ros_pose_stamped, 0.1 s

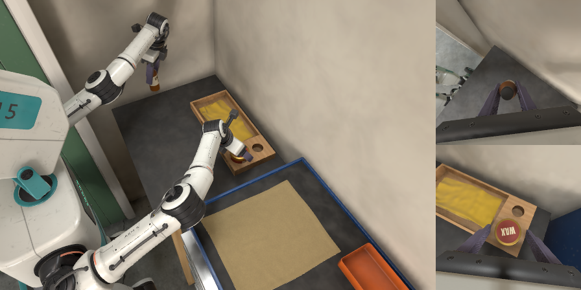R 689 -18 72, 48 10 -87, 21 -98 0, 98. L 558 418 192, -17 20 -96, 78 63 -1, 41. Camera 236 -576 1014, 33 52 -79, 83 -55 -1
right_pose: {position: {x: 0.6893, y: -0.0178, z: 0.0724}, orientation: {x: -0.962, y: -0.099, z: -0.254, w: 0.027}}
right_gripper: {position: 0.0982}
left_pose: {position: {x: 0.5583, y: 0.4182, z: 0.1919}, orientation: {x: -0.426, y: -0.895, z: -0.055, w: 0.122}}
left_gripper: {position: 0.0407}

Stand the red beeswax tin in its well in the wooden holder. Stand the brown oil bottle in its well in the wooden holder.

right_pose: {position: {x: 0.6735, y: -0.0204, z: 0.1084}, orientation: {x: -0.962, y: -0.100, z: -0.253, w: 0.028}}
left_pose: {position: {x: 0.5619, y: 0.4115, z: 0.1919}, orientation: {x: -0.441, y: -0.887, z: -0.057, w: 0.121}}
left_gripper: {position: 0.0307}
